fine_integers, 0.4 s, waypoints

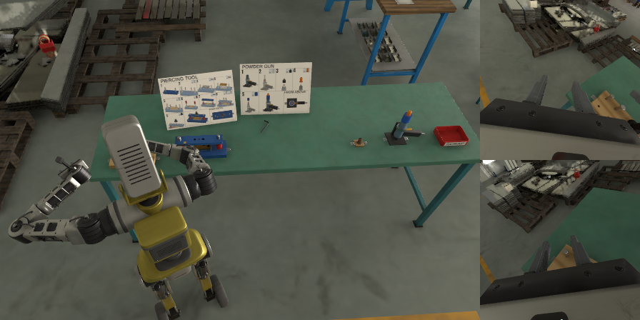R 637 47 184, 81 30 -51, 35 -94 1, 40. L 483 278 246, 79 32 -53, 38 -92 0, 48. Base. Camera -721 5 1518, 55 -28 -79, -46 -89 -1
63722,4659,18380,-25463,-4660,-14609,3995,48311,27802,24635,-25426,-5072,-14149,4777,0,0,0

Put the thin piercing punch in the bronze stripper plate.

65230,5319,10187,-25455,-4682,-14489,3995,48329,27792,24641,-25426,-5070,-14147,4777,2,-12,1
